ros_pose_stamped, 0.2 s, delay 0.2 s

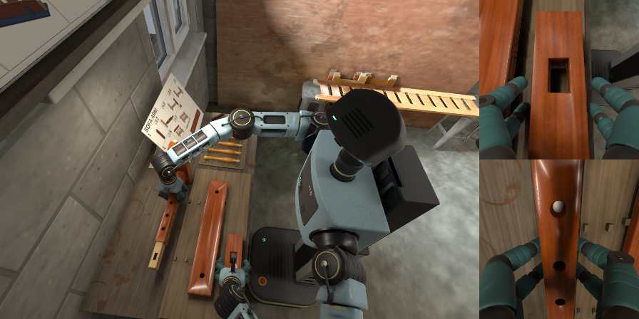R 591 -42 889, 1 -1 -100, -100 1 -1, 25, tips 18 -20 130, 19 21 131, -19 22 131, -19 -20 130. L 322 187 837, 1 -58 -82, -100 -3 0, 75, tips 19 46 131, 19 -45 131, -19 -45 131, -19 46 131. Base. Camera 323 381 1742, 2 -60 -80, -99 -10 5
right_pose: {position: {x: 0.5910, y: -0.0424, z: 0.8891}, orientation: {x: 0.705, y: -0.709, z: 0.005, w: 0.000}}
right_gripper: {position: 0.0252}
right_thumb: {thumb_x: 0.0183, thumb_y: -0.0202, thumb_z: 0.1303}
right_index: {index_x: 0.0186, index_y: 0.0212, index_z: 0.1308}
right_middle: {middle_x: -0.0186, middle_y: 0.0215, middle_z: 0.1305}
right_ring: {ring_x: -0.0186, ring_y: -0.0200, ring_z: 0.1305}
left_pose: {position: {x: 0.3216, y: 0.1869, z: 0.8366}, orientation: {x: 0.683, y: -0.665, z: 0.216, w: 0.211}}
left_gripper: {position: 0.0747}
left_thumb: {thumb_x: 0.0186, thumb_y: 0.0457, thumb_z: 0.1307}
left_index: {index_x: 0.0186, index_y: -0.0452, index_z: 0.1310}
left_middle: {middle_x: -0.0186, middle_y: -0.0452, middle_z: 0.1311}
left_ring: {ring_x: -0.0186, ring_y: 0.0457, ring_z: 0.1310}
base: {forward: 0.0000, left: 0.0000, turn_left: 0.000}

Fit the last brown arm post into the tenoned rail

right_pose: {position: {x: 0.5906, y: -0.0422, z: 0.8909}, orientation: {x: 0.704, y: -0.710, z: 0.004, w: -0.001}}
right_gripper: {position: 0.0105}
right_thumb: {thumb_x: 0.0183, thumb_y: 0.0028, thumb_z: 0.1203}
right_index: {index_x: 0.0186, index_y: -0.0155, index_z: 0.1104}
right_middle: {middle_x: -0.0186, middle_y: -0.0141, middle_z: 0.1110}
right_ring: {ring_x: -0.0186, ring_y: 0.0145, ring_z: 0.1112}
left_pose: {position: {x: 0.3209, y: 0.1866, z: 0.8310}, orientation: {x: 0.683, y: -0.665, z: 0.217, w: 0.209}}
left_gripper: {position: 0.0751}
left_thumb: {thumb_x: 0.0186, thumb_y: 0.0463, thumb_z: 0.1305}
left_index: {index_x: 0.0186, index_y: -0.0462, index_z: 0.1306}
left_middle: {middle_x: -0.0186, middle_y: -0.0462, middle_z: 0.1307}
left_ring: {ring_x: -0.0186, ring_y: 0.0461, ring_z: 0.1309}
base: {forward: 0.0000, left: -0.0001, turn_left: 0.000}
